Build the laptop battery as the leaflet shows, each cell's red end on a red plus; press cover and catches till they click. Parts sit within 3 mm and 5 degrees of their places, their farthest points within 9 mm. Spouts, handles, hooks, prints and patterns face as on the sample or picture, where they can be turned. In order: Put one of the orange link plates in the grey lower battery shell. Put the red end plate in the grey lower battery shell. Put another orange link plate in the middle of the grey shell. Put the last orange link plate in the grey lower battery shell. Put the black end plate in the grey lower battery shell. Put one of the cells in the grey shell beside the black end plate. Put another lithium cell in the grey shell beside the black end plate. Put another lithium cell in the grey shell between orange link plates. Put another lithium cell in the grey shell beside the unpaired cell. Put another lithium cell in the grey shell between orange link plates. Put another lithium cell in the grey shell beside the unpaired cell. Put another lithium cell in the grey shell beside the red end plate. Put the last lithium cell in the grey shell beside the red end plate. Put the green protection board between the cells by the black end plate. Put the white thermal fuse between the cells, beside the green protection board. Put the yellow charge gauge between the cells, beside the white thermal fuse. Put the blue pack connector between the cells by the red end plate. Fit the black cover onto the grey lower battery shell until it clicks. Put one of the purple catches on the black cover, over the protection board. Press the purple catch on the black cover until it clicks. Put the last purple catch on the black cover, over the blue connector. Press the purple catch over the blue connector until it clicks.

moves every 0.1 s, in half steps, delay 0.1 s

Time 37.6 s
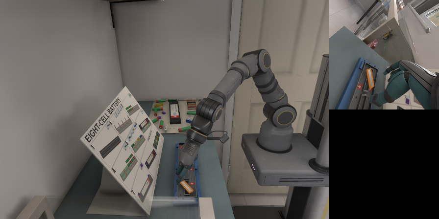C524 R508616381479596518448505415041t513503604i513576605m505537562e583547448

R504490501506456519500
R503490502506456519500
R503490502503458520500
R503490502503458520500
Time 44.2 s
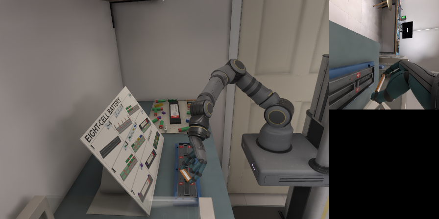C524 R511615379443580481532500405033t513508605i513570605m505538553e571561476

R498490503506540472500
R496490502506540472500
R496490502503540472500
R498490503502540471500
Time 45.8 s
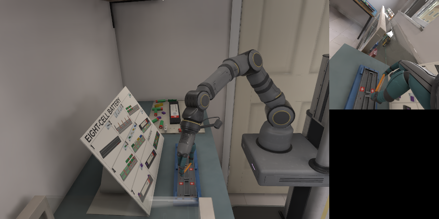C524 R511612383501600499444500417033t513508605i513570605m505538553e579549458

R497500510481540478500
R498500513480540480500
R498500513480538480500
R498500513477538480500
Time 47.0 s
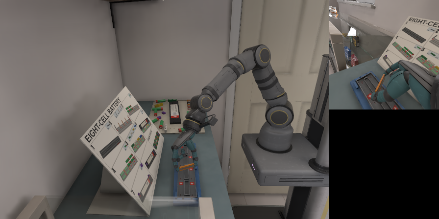C524 R511613386515587453404501471033t513508605i513570605m505538553e587544460

R501508508471540495500
R501510508471540495500
R502512507472538497500
R502514507474536498500
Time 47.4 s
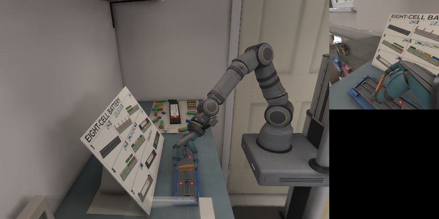C524 R511614387505578437400501493033t513508605i513570605m505538553e590543461

R504522505482526501500
R502528504
R500530503
R499528502
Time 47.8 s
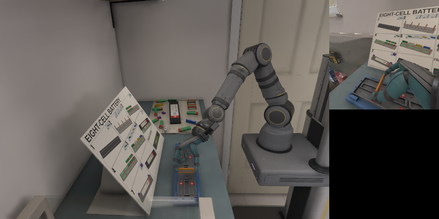C524 R511618387495571430400501507033t513508605i513570605m505538553e590544463

R499524502
R500518500
R502512501
hold
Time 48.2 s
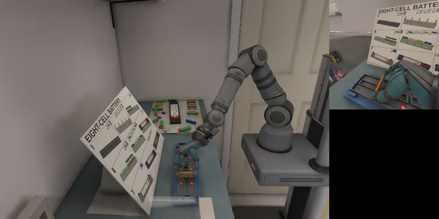C524 R511621387495571430400501508033t513508605i513570605m505538553e587545465

R499502502
hold
R499500502
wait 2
R500500500500500497500
R500502500
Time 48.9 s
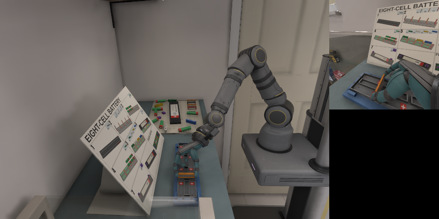C524 R511622388495571430400500507033t513508605i513570605m505538553e586546465

R499504502
R499506502
R499508502
R499508502
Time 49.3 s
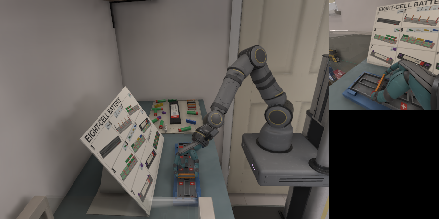C524 R511623387496571430400502507033t513508605i513570605m505538553e585546465

R499508502
R499508502
hold
hold
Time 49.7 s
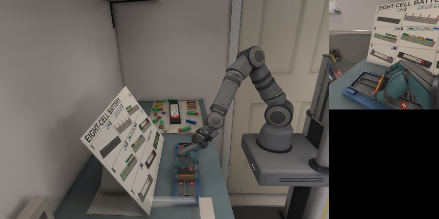C524 R511624387496571430400502507033t513508605i513570605m505538553e584547465

hold
hold
R500500500t501506500i500494500
Rt500501500i500499500
Rt500499500i500501500
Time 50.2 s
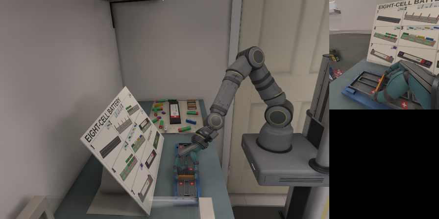C524 R511625387496571430400502507033t513508605i513570605m505538553e584547465

Rt500498500i500501500
R500500503t500498500i500502500
Rt500497500i500503500
Rt500495500i500506500m500499503
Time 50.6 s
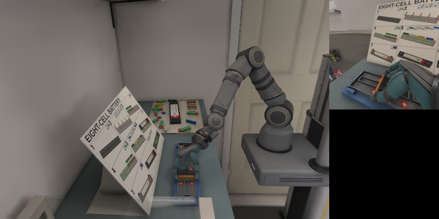C524 R511625387496571430400502507037t513506605i513572605m505538553e584547465

R499500502t500497500m500500505
Rt500498500i500503500m500500505
Rm500500505
Rm500500504
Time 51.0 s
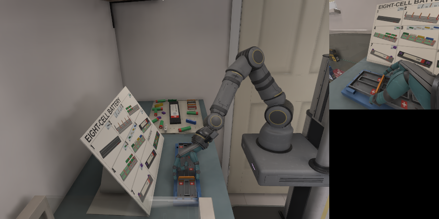C524 R511625387496571430400502507043t513502605i513577606m505537557e584547465

Rm500499504
R500490500
R500472500
R500452513
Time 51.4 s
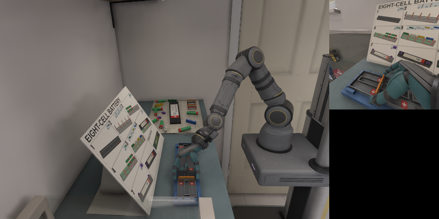C524 R511625387496571430400502507043t513502605i513577606m505537562e584547465

R505436534502500501500
R510438566506500499500
R515452599511500498500
R520470623516498499500
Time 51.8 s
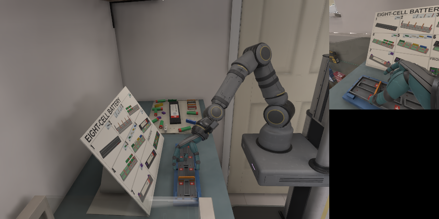C524 R511616392496572430400501508043t513502605i513577606m505536562e592543466

R520484639518498499500
R521492644521500499500
R523496645524500498500
R523498645524500498500
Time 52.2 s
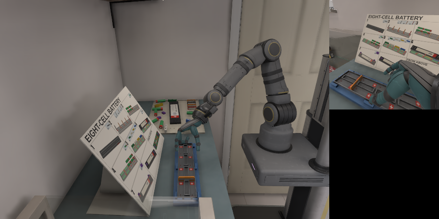C524 R514612413496578438400501507043t513502605i513577606m505536562e605541474

R523498645524500498500
R521498644524500498500
R521498644524500498500
R521498644524500498500
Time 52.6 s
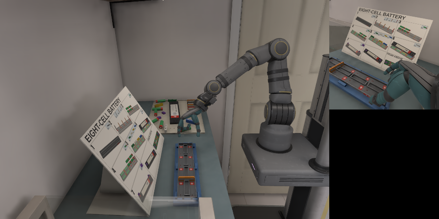C524 R518612437497586449400501507043t513502605i513577606m505536562e616542479

R521498644524500498500
R521498644524500498500
R522498643524500498500
R522500643525500497500
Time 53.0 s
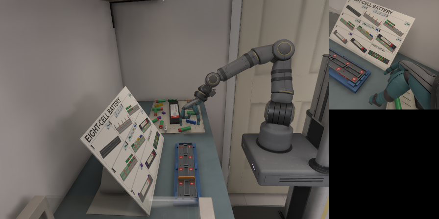C524 R522612461497592461400500507043t513502605i513577606m505536562e623545483

R521500641525500497500
R521500641525500497500
R521500641524500498500
R522498643524500498500
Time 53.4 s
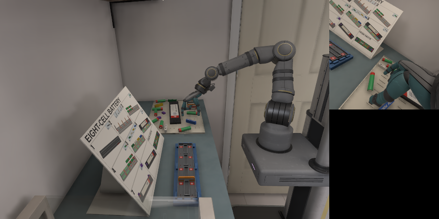C524 R526612485498596474400500507043t513502605i513577606m505536562e627547486

R521498641524500498500
R521500641524502498500
R522502640524502498500
R520502636521500499500
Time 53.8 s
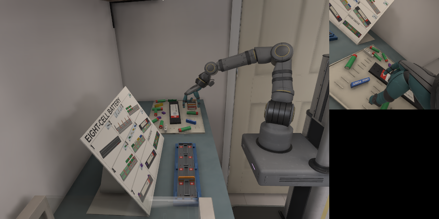C524 R529612508499599487400500507043t513502605i513577606m505536562e628550490

R519504627518500499500
R515512612514500498500
R514520594
R511528568506500499500
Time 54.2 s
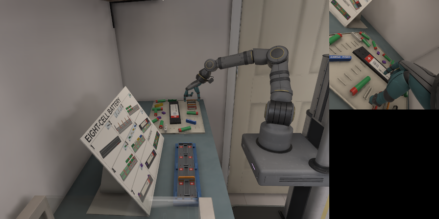C524 R532613530500600497400500507043t513502605i513577606m505536562e627554496

R506534542
R503534520
R500526507e503512512
R499518502e504508508
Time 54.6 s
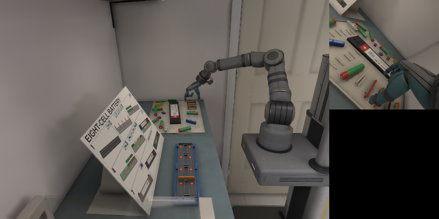C524 R534618539500600499400500507043t513502605i513577606m505536562e626558501

R498512499e502506504
R498508499e502502501
Re500502500
hold
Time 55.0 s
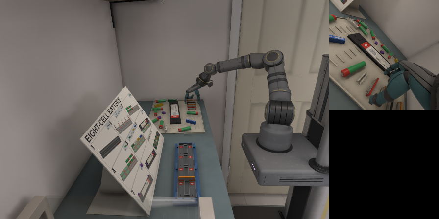C524 R534620539500600499400500507043t513502605i513577606m505536562e627559502

R500502500
hold
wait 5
R497500498
hold
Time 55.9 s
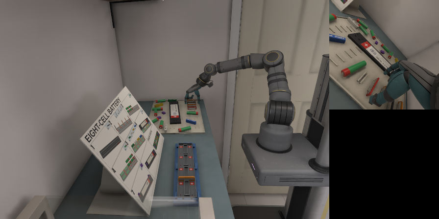C524 R534621539500600499400500507043t513502605i513577606m505536562e627559502

hold
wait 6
R498506499
R498514499
R498524499
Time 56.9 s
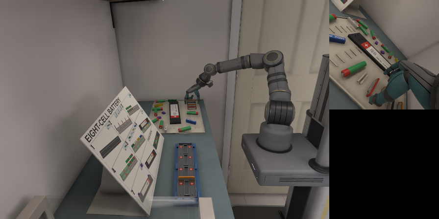C524 R534621539500600499400500507043t513502605i513577606m505536562e627559502

R499528502
R499528502
R497524500
R498520499
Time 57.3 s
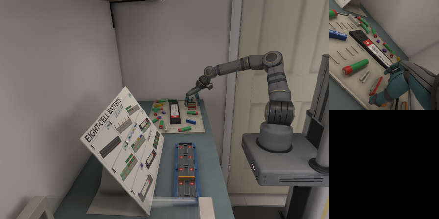C524 R534625539500600499400500507043t513502605i513577606m505536562e626560503

R500514500
R500508500
hold
hold
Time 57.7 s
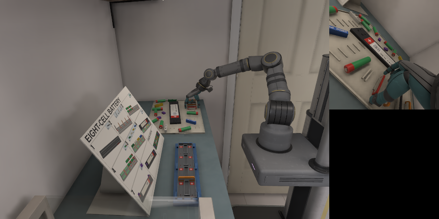C524 R534628539500600499400500507043t513502605i513577606m505536562e626561503

hold
R498502499t500501500i500498500
Rt500503500i500496500
Ri500496500
Rt500503500i500496500
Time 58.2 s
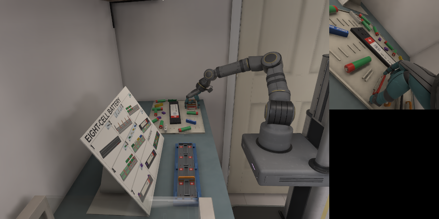C524 R534628539500600499400500507040t513503605i513575605m505536562e626561503

Rt500503500i500496500
Ri500496500
Rt500503500i500496500
Rt500498500i500501500
R500492500t500503500i500496500
R500482500t501508500i501491500m500500498
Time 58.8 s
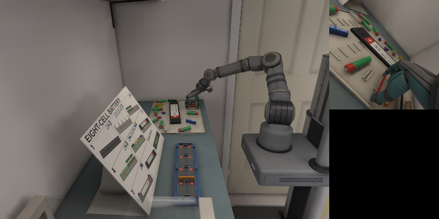C524 R534628539500600499400500507035t513506605i513571605m505536562e626561503

R500468500t501512499i501487499m500500497
R499456502i501489499
R497454500t500513499i501488498m500500497
R497456500t500513499i501487498m500500497
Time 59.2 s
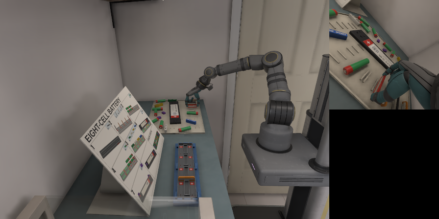C524 R534624539500600499400500507033t513507605i513569606m505536560e626560502

R498470499
Ri501488499m500500497
hold
hold
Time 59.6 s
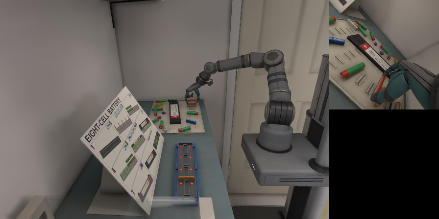C524 R534619539500600499400500507033t513507604i513568605m505536556e626558501

Rm500500498
hold
R497496490
R495488476t501513499m500501499
R489478454
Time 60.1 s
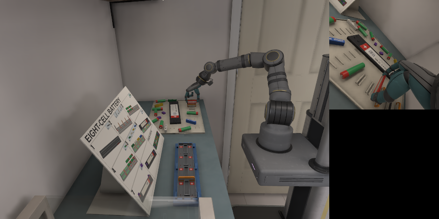C524 R534618539500600499400500507033t513507604i513569605m505537554e626558501

R486470429
R478468403e505458451
R475474381e502452441
R473482367501500498500e497452435
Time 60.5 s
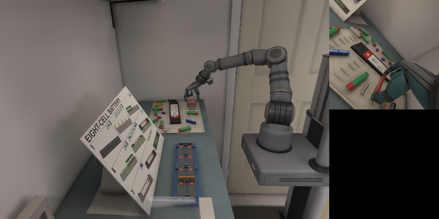C524 R532614529500600500400500507033t513507604i513569605m505537553e627553495

R471490360
R470496357
R472500355500500500500
R472502355
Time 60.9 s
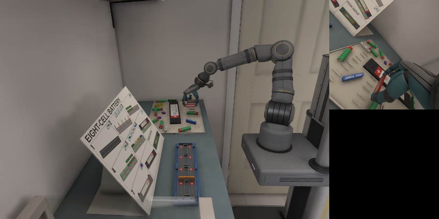C524 R527611507500600501400500507033t513507604i513569605m505537553e626545484

R472502355
R472502355500500500500
R472502355
R472502355
